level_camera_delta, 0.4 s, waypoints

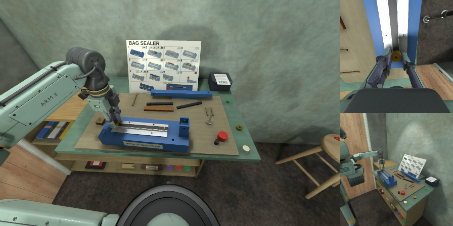R -224 409 342, 0 100 0, -17 0 -99, 25. Base. Camera 520, 0 73 69, 100 0 0

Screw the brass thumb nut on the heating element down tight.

R499500501500564500494 B500500500
